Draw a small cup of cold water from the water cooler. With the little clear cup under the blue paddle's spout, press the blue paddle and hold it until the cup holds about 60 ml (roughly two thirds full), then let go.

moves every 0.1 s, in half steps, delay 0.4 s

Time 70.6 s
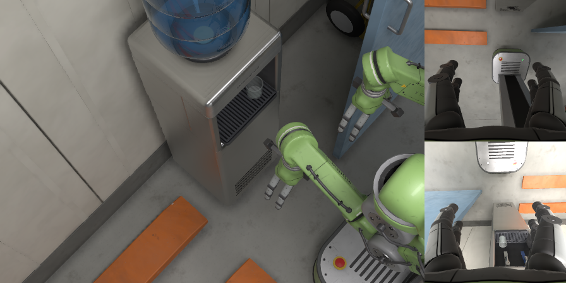C568 R572877415500600500430500429126t518426647i518574647m482574647r482426647e641843397 L522883373500600500570500571126t518574647i518426647m482426647r482574647e573843321

hold
R502504499 L502504499
R502514499e500514500 L502514499e500514500
R500526500e500528500 L500526500e500528500
R500540500e500540500 L500540500e500540500
R500550500e500548500 L500550500e500548500
R502554499e500552500 L502554499e502552499
R502550499e500550500 L502548499e502548499
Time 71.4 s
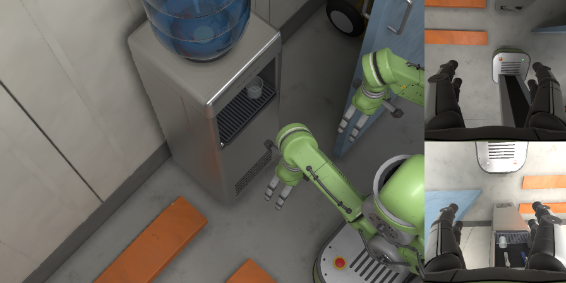C568 R572880415500600500430500429126t518426647i518574647m482574647r482426647e641844397 L522885373500600500570500571126t518574647i518426647m482426647r482574647e573844321

R502544499e500546500 L502544499e500546500
R500544500e500546500 L500544500e500546500
R500546500e500546500 L500546500e500546500
R502544499e500544500 L500542500e500544500
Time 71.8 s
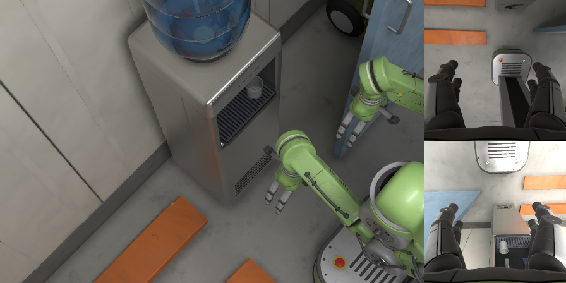C568 R572890415500600500429500429126t518426647i518574647m482574647r482426647e641853397 L522896373500600500570500571126t518574647i518426647m482426647r482574647e573854321

R502540499e500542500 L500542500e500542500
R500540500e500542500 L500540500e500542500
R499542498e500542500 L502542499e500544500
R502540499e500542500 L501540497e500542500
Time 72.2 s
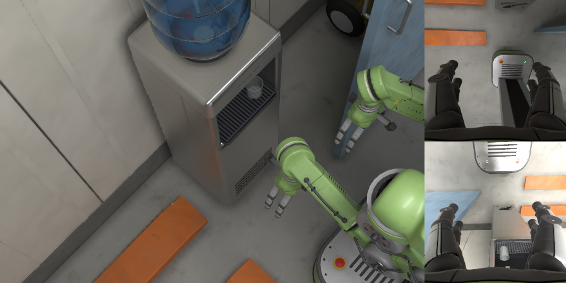C568 R572900415500600500429500429126t518426647i518574647m482574647r482426647e641864397 L522905374500600500570500571126t518574647i518426647m482426647r482574647e573864321

R502532499e500536500 L502532499e500536500
R500520500e497524499 L502520499e499524503
Re500508500
Re500502500 L500500500e499502503
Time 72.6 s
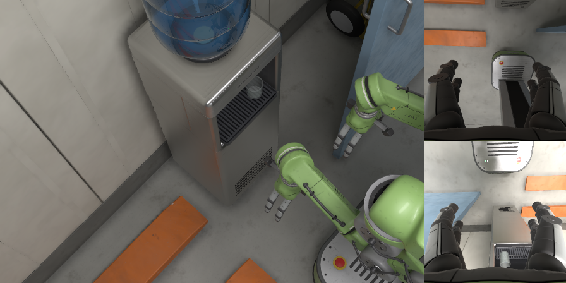C568 R572909415500600500429500429126t518426647i518574647m482574647r482426647e641872397 L522914374500600500570500571126t518574647i518426647m482426647r482574647e573873321

R502500499
hold
hold
R476508504t500504500i500496500m500496500r500504500 L488504512
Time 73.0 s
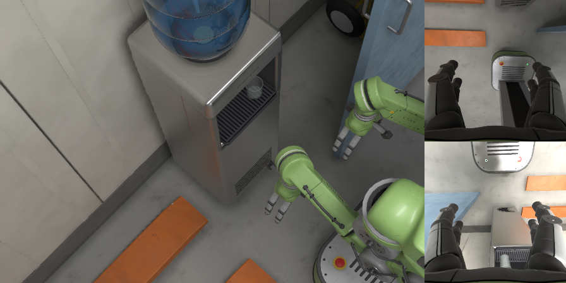C568 R571912415500600500430500429126t518426647i518574647m482574647r482426647e641878397 L522918373500600500570500571126t518574647i518426647m482426647r482574647e573878321

R449518509503502501500t500510500i500490500m500490500r500510500 L474506529
R426528515506504504500t500512500i500489500m500489500r500511500e438528514 L459510545e478502521
R413532521512506508500t500510500i500489500m500489500r500511500e465516509 L449510553e450508551
R409532523519508513500t500507500i500489500m500489500r500511500 L442512556
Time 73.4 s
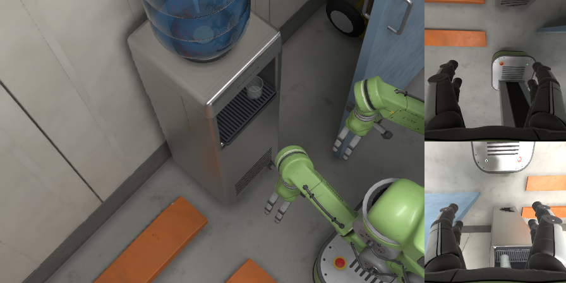C568 R571913415500600500429500429126t518426647i518574647m482574647r482426647e641878397 L522918374500600500570500571126t518574647i518426647m482426647r482574647e573878321

R409530523525512517500t500505500i500489500m500489500r500511500 L437510554
R418528523528514518500t500505500i500489500m500489500r500511500 L430510540
R426526522529514520500t500506500i500489500m500489500r500511500e478524499 L424508521e450492540
R433524521531514521500t500507500i500490500m500490500r500510500e492510497 L423506490e461490520
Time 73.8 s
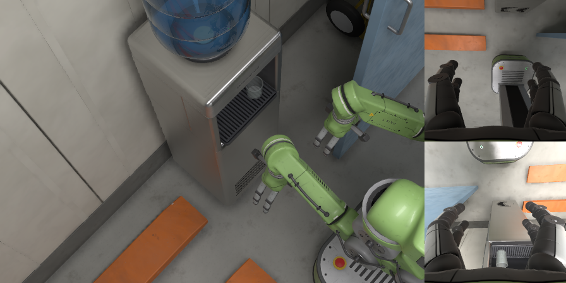C568 R555919419497600506427502431105t518440647i518560647m482560647r482440647e630881399 L512920383500600500571500571126t518574647i518426647m482426647r482574647e565879329

R437522521531514521500t500508500i500496500m500496500r500504500 L430504461
R443520523531514521500t500509500i500496500m500496500r500504500 L438504440
R444518527531514521500t500501500i500499500m500499500r500501500 L446502432
R447520528531514521500t500505499i500486498m500486498r500514498 L453500433
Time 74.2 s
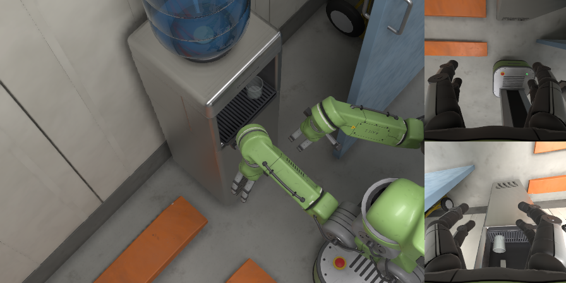C568 R538925424487596526421506440084t518447647i518547647m482547647r482453647e620886400 L497922390501600499571500571126t518574647i518426647m482426647r482574647e553879340

R451518528530514519500t500499500i500499500m500499500r500501500 L461498441
R457516530530514519500t500504500i500501500m500501500r500499500 L472498456
R459514531530514519500t500503500 L482498469
R464514533530514519500 L492498482
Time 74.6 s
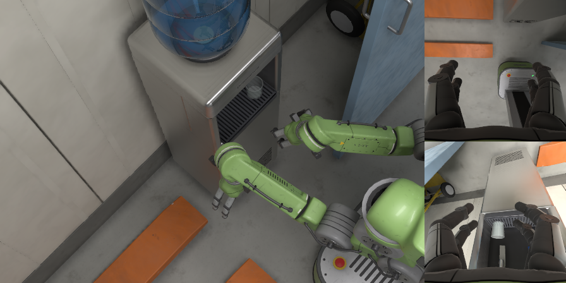C568 R525929430479585548414508450073t518454647i518542647m482542647r482458647e615889398 L484923378501600500570499571126t518574647i518426647m482426647r482574647e548878340

R467512534530512519500
R473510532529512520500
R476508530526512519500
R478506534519508513500
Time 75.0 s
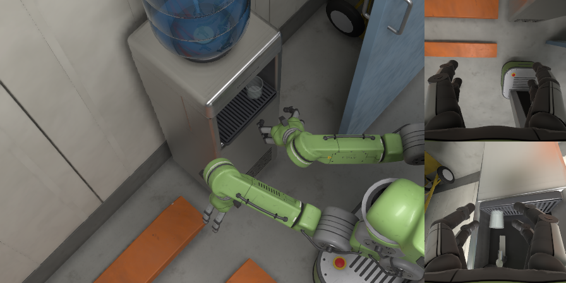C568 R515932437476569568408506461067t518458647i518541647m482541647r482459647e608892397 L478923370500600500570499571126t518574647i518426647m482426647r482574647e546877338

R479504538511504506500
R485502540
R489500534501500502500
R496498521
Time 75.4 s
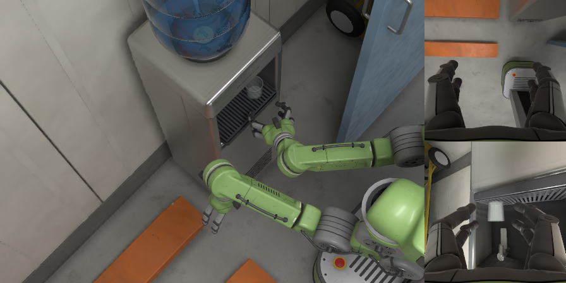C568 R509934445475552582405501470067t518458647i518541647m482541647r482459647e602893396 L478923369500600500570500571126t518574647i518426647m482426647r482574647e546877337

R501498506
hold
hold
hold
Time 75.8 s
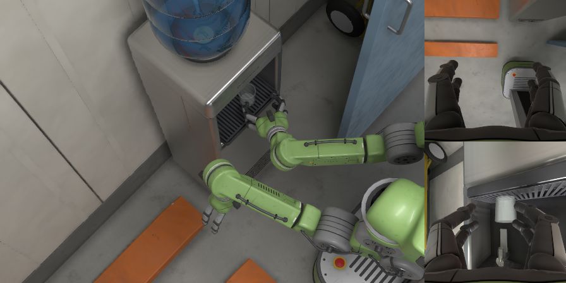C568 R505934452475549584404500471067t518458647i518541647m482541647r482459647e598893398 L478923369500600500570500571126t518574647i518426647m482426647r482574647e546877337

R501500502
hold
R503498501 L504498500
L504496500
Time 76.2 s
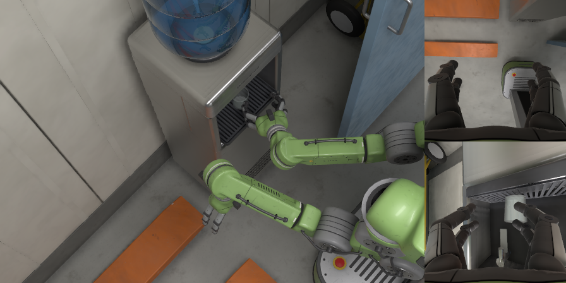C568 R505934452475549584404500471067t518458647i518541647m482541647r482459647e598893399 L478923369500600500570500571126t518574647i518426647m482426647r482574647e546877337

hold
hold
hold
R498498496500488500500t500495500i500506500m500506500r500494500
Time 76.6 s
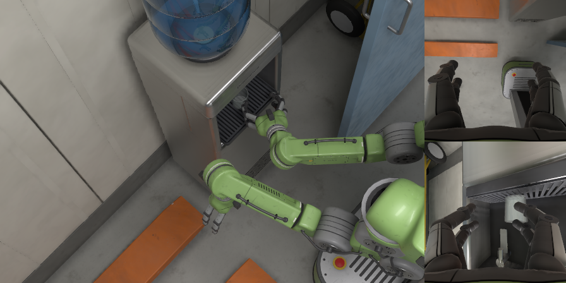C568 R505934453475549584404500471067t518458647i518541647m482541647r482459647e597893399 L478923369500600500570500571126t518574647i518426647m482426647r482574647e546877337

R494496492500476500500t500494500i500507500r500493500
R491496491501468502500t500494500m500506500
R490494491501466502500
R490496491500466500500
R490494491500468500500
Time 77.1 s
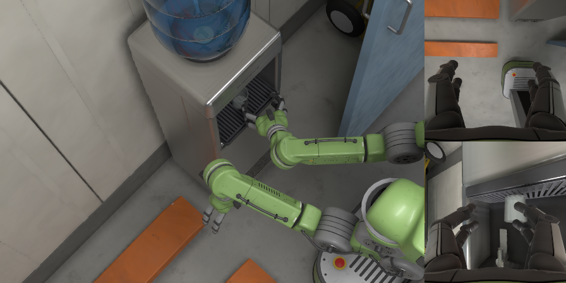C568 R505934452472549583405500468069t518458647i518542647m482542647r482458647e599893399 L478923369500600500570500571126t518574647i518426647m482426647r482574647e546877337

R492496492501476502500
R492496492501486502500
R496496495500494500500
R499498498
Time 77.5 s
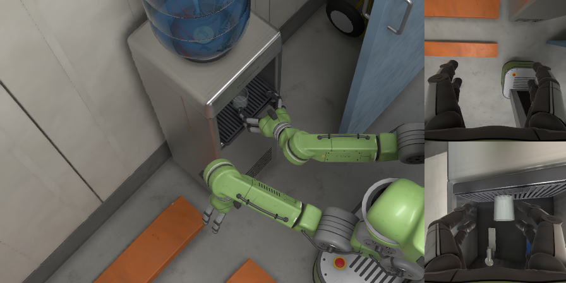C568 R502933450454549574415500447080t518452647i518548647m482548647r482452647e608896399 L478923369500600500570500571126t518574647i518426647m482426647r482574647e546877337

hold
R502500499
hold
hold
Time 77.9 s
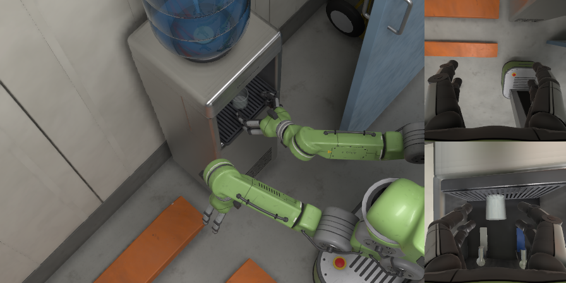C568 R500933449445548568422500437080t518452647i518548647m482548647r482452647e611897400 L478923369500600500570500571126t518574647i518426647m482426647r482574647e546877337

hold
hold
hold
R503496501
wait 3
R493504510502500504500
R483510521504500505500
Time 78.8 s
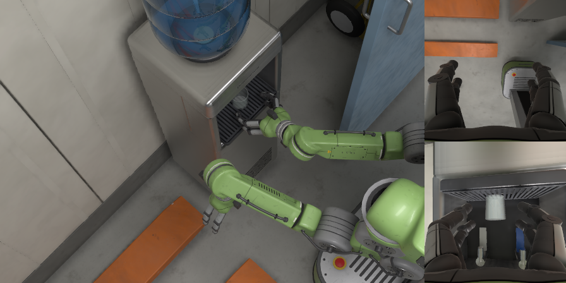C568 R500933449445548568422500437080t518452647i518548647m482548647r482452647e611897400 L478923369500600500570500571126t518574647i518426647m482426647r482574647e546877337

R476512530507498506500
R472512535507498506500
R472510535504500505500
R473506534503500503500t500504500i500498500m500498500r500502500
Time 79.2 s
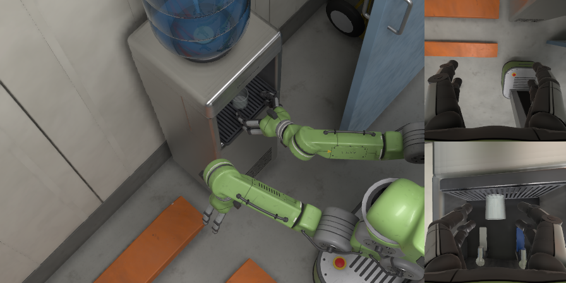C568 R499933449445548568422500437080t518452647i518548647m482548647r482452647e610897400 L478923369500600500570500571126t518574647i518426647m482426647r482574647e546877337

R479504527t500509500i500492500m500492500r500508500
R487502519t500512500i500488500m500488500r500512500
R493500510t500511500i500488500m500488500r500512500
Rt500511500i500488500m500488500r500512500
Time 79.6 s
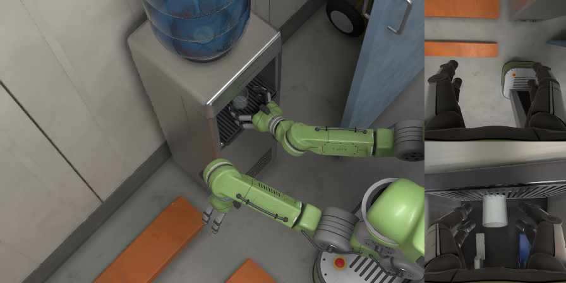C568 R493935456443543570422500437080t518452647i518548647m482548647r482452647e604897402 L478923369500600500570500571126t518574647i518426647m482426647r482574647e546877337

R503498501t500512500i500488500m500488500r500512500
Rt500503499i500496499m500496499r500504499
Rt500504498i500493498m500494498r500506498
hold
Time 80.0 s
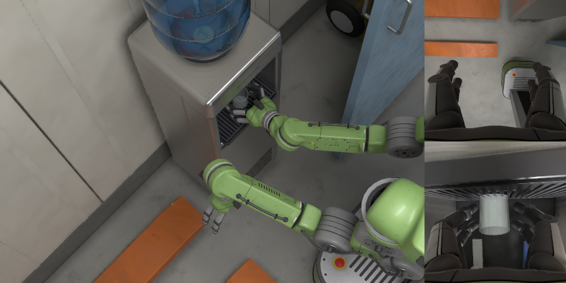C568 R489936461443542570423500437058t518463647i518538647m482538647r482462647e600895404 L478923369500600500570500571126t518574647i518426647m482426647r482574647e546877337

Rt500504499r500505499
R501490497i500494499
R498484496500498500500
R492482488500492500500
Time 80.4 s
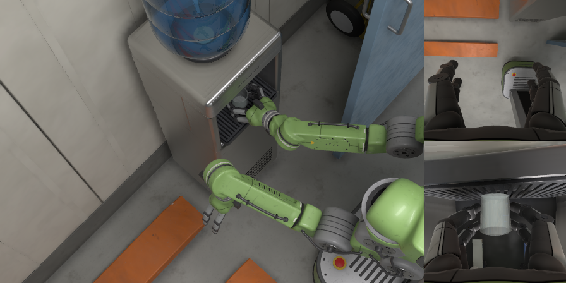C568 R489936461443542570423500437047t518469646i518532646m482531646r482469646e600895404 L478923369500600500570500571126t518574647i518426647m482426647r482574647e546877337

R484484479500490500500
R478490470500488500500
R474496466500488500500
R473500464500490500500
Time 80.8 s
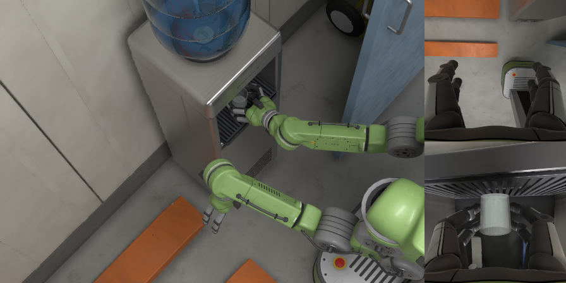C568 R489935460442542570423500436047t518469646i518532646m482531646r482469646e600895404 L478923369500600500570500571126t518574647i518426647m482426647r482574647e546877337

R475500468501490502500
R482506473499488503500
R487510480498490501500
R495512489500494500500
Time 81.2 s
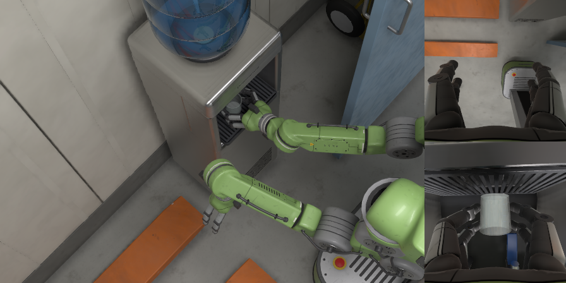C568 R483933454436542565429500430047t518469646i518532646m482531646r482469646e599895403 L478923369500600500570500571126t518574647i518426647m482426647r482574647e546877337

R498510496t500503500i500496500m500497500r500504500
R502506499t500501500i500499500m500499500r500501500
Rt500499500i500501500m500501500r500499500
Ri500501500m500501500
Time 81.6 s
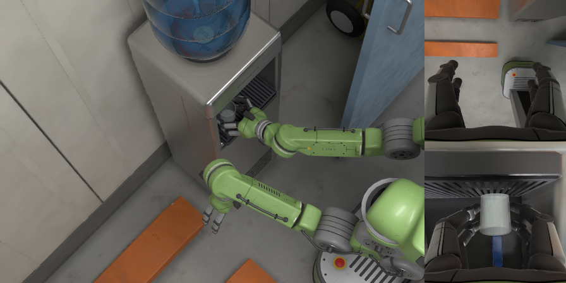C568 R479935448432542560434500425047t518469646i518532646m482531646r482469646e597894402 L478923369500600500570500571126t518574647i518426647m482426647r482574647e546877337

Rt500498500i500502500m500502500r500498500
Rt500497500i500502500m500502500r500497500
Rt500494500i500506500m500506500r500494500
Rt500493500i500507500m500507500r500493500
Rm500506500r500494500
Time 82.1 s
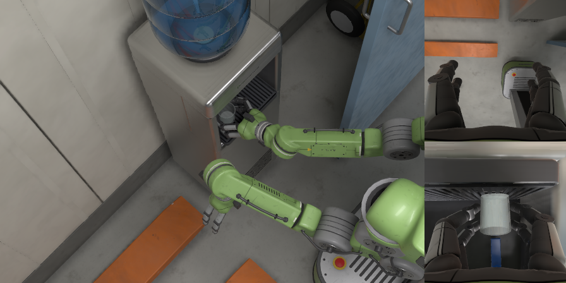C568 R479936448431542560434500425050t518467646i518533647m482532646r482468646e597894402 L478923369500600500570500571126t518574647i518426647m482426647r482574647e546877337

hold
hold
hold
hold
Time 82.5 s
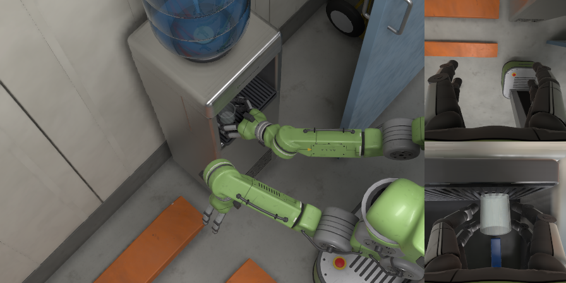C568 R479936448431542560434500425060t518462646i518538647m482537646r482463646e597894402 L478923369500600500570500571126t518574647i518426647m482426647r482574647e546877337

hold
R504482498
R509466496
R516460493496508500500
R524464489491518500500
R528466485487526501500
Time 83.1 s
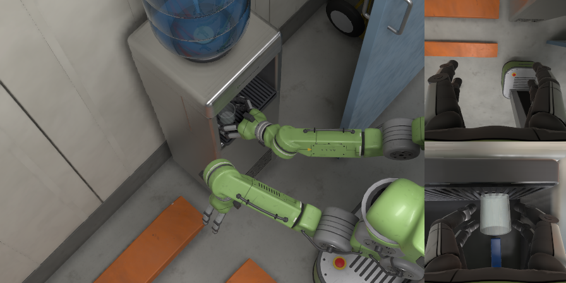C568 R479936448432542560434500425065t518459646i518540647m482540646r482460646e597894402 L478923369500600500570500571126t518574647i518426647m482426647r482574647e546877337

R530470484485532500500
R530476489482536499500
R525480493482538499500
R515488500482538499500
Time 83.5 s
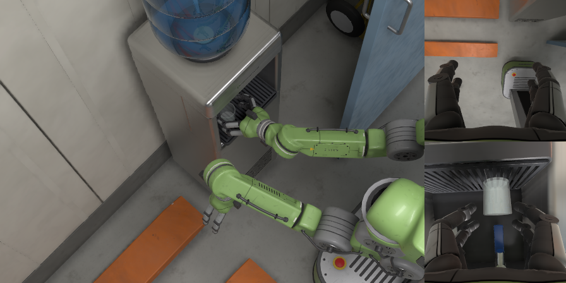C568 R482929446437544563428497430065t518459646i518540647m482540646r482460646e599894401 L478923369500600500570500571126t518574647i518426647m482426647r482574647e546877337

R505490506483536501500
R496492515485530500500
R488496518487524501500
R490496513494514501500
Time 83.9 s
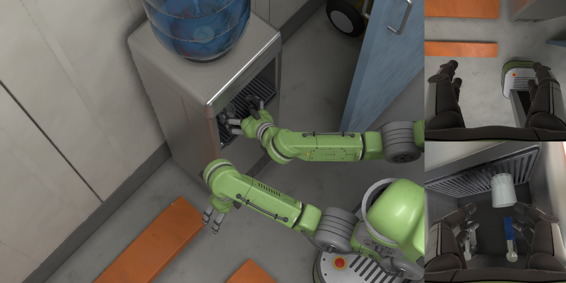C568 R488924445454553571413489451065t518459646i518540647m482540646r482460646e596891399 L478923369500600500570500571126t518574647i518426647m482426647r482574647e546877337

hold
hold
hold
hold
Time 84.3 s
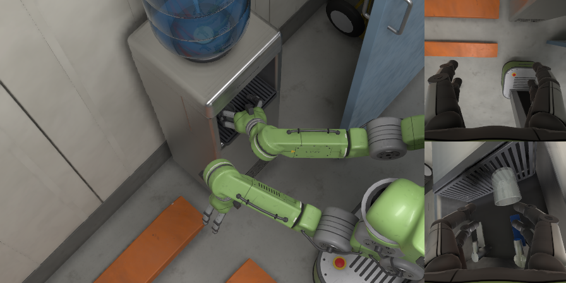C568 R487924448468560574405485471065t518459646i518540647m482540646r482460646e585885399 L478923369500600500570500571126t518574647i518426647m482426647r482574647e546877337

R493500510
R484500518498500501500
R483498521
R487496519
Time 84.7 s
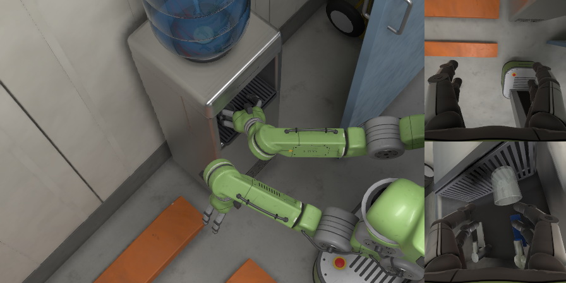C568 R487923448469560574405485472065t518459646i518540647m482540646r482460646e584884399 L478923369500600500570500571126t518574647i518426647m482426647r482574647e546877337

R493496514m500502501
Rm500503501
Rm500504501
hold
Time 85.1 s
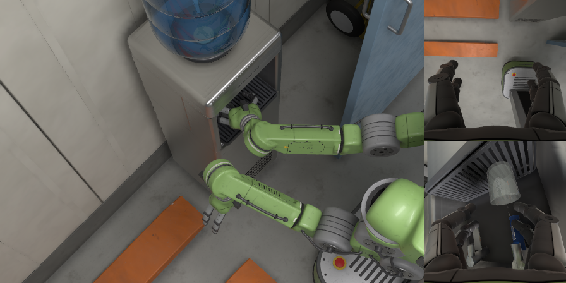C568 R484924451469560573405485472065t518459646i518540647m482539646r482460646e581882401 L478923369500600500570500571126t518574647i518426647m482426647r482574647e546877337

Rm500505501
hold
R500498504500502500500m500506501
hold
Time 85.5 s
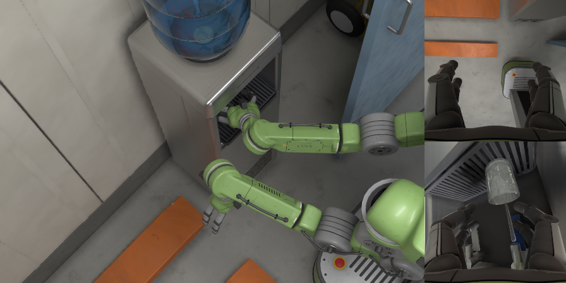C568 R483924452468560573405485471065t518459646i518540647m482539646r482460646e580881401 L478923369500600500570500571126t518574647i518426647m482426647r482574647e546877337

Rm500506501
hold
Rm500507501
hold
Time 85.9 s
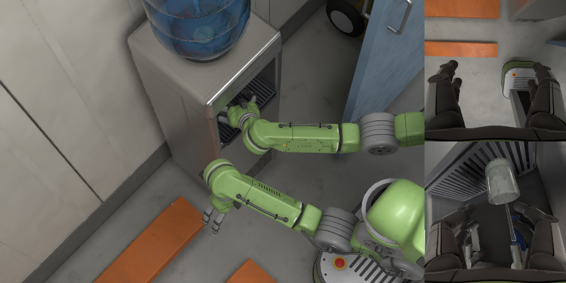C568 R483924452468560573405485472065t518459646i518540647m482539646r482460646e580881401 L478923369500600500570500571126t518574647i518426647m482426647r482574647e546877337

R501498502
Rm500508501
hold
hold
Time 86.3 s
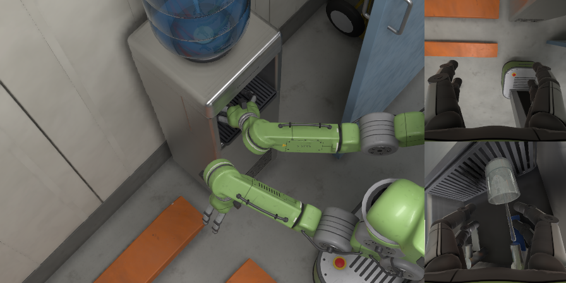C568 R483924452468560573405485472065t518459646i518540647m482539646r482460646e580881401 L478923369500600500570500571126t518574647i518426647m482426647r482574647e546877337

hold
Rm500509500
hold
hold
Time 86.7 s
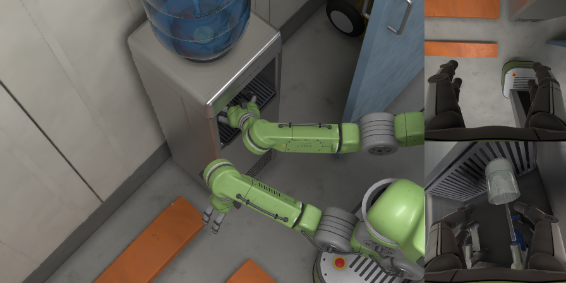C568 R483924452469560573405485472065t518459646i518540647m482539647r482460646e580881401 L478923369500600500570500571126t518574647i518426647m482426647r482574647e546877337

Rm500510500
hold
hold
hold
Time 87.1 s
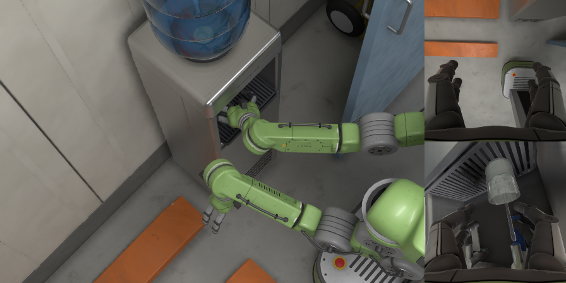C568 R483924452469560573405485472065t518459646i518540647m482540647r482460646e580881401 L478923369500600500570500571126t518574647i518426647m482426647r482574647e546877337

hold
Rm500510500
R502496499
R514496487m500511500
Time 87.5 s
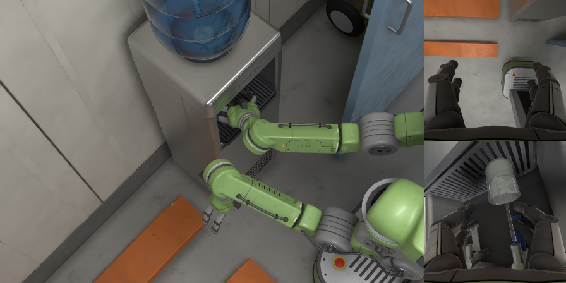C568 R483924452469560573405485472065t518459646i518540647m482540646r482460646e580881401 L478923369500600500570500571126t518574647i518426647m482426647r482574647e546877337

R529496472m500511501
R541498455502494499500e548522481 Le498502501
R549500443504486498500t500497500i500503500m500509500r500497500
R554504434505482496500t500491500i500509500m500503499r500491500
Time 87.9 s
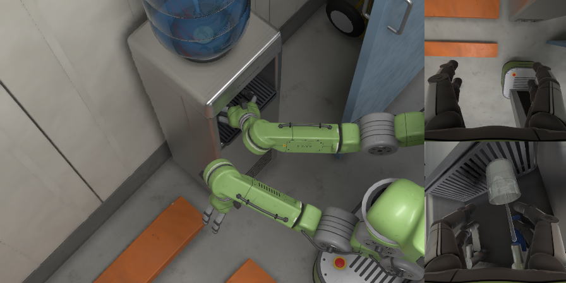C568 R484924451469561573405485472065t518459646i518540647m482540646r482460646e580881401 L478923369500600500570500571126t518574647i518426647m482426647r482574647e546877337

R551504433506480495500t500486500i500514500m500505499r500486500
R545504434507480497500t500483500i500517500m500509500r500483500
R540506436507482497500t500483500i500518500m500513500r500482500
R531504447505486496500t500482500i500518500m500516500r500482500
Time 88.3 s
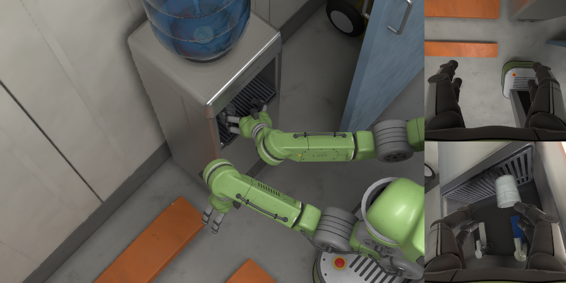C568 R492924441464560572407486466068t518458646i518542647m482552647r482458646e590886398 L478923369500600500570500571126t518574647i518426647m482426647r482574647e546877337

R522504462503490497500t500486500i500515500m500514500r500485500
R513502479502494499500
hold
hold
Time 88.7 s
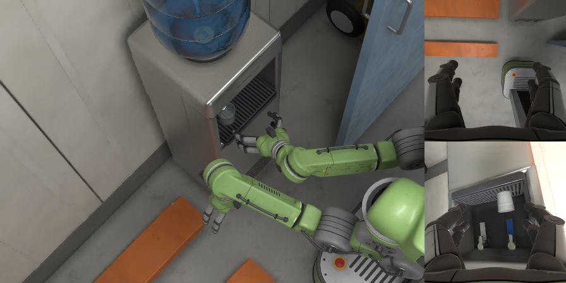C568 R501925428456558569413491452109t518437647i518562647m482562647r482438647e603892394 L478923369500600500570500571126t518574647i518426647m482426647r482574647e546877337

hold
hold
hold
hold
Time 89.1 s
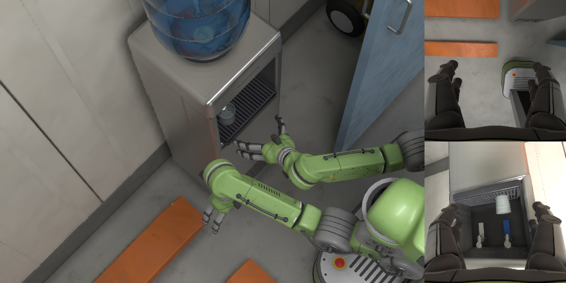C568 R503925424454557568414492449126t518426646i518574647m482574647r482426647e607893393 L478923369500600500570500571126t518574647i518426647m482426647r482574647e546877337

hold
hold
hold
hold
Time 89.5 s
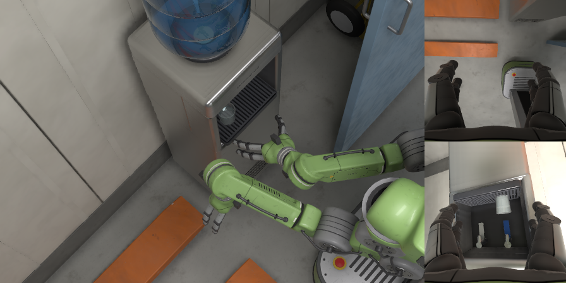C568 R503926424454557568414492449126t518426646i518574647m482574647r482426647e607893393 L478923369500600500570500571126t518574647i518426647m482426647r482574647e546877337

hold
hold
hold
hold
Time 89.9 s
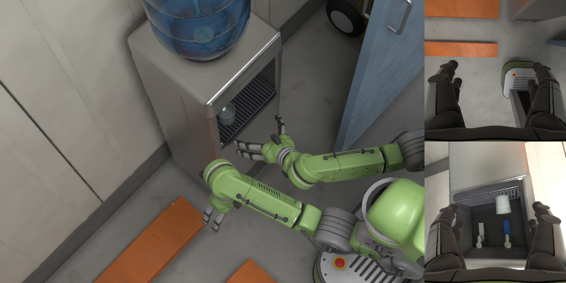C568 R503926424454557568414492449126t518426646i518574647m482574647r482426647e607893393 L478923369500600500570500571126t518574647i518426647m482426647r482574647e546877337

hold
hold
hold
hold
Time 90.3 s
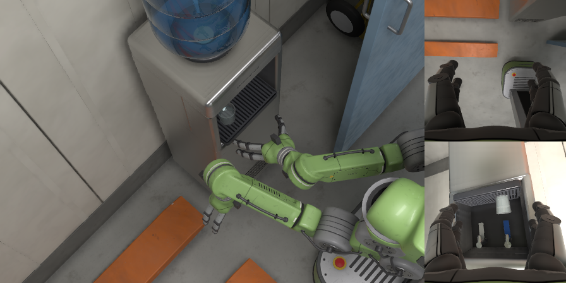C568 R503926424454557568414492449126t518426646i518574647m482574647r482426647e607893393 L478923369500600500570500571126t518574647i518426647m482426647r482574647e546877337

hold
hold
hold
hold
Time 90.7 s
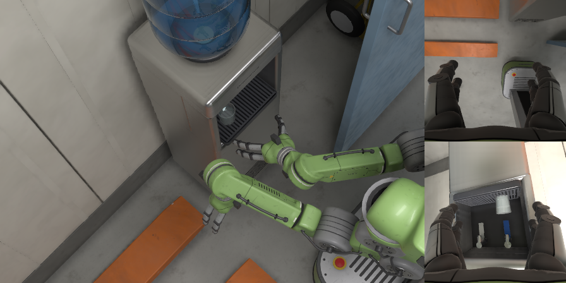C568 R503926424454557568414492449126t518426646i518574647m482574647r482426647e607893393 L478923369500600500570500571126t518574647i518426647m482426647r482574647e546877337

done
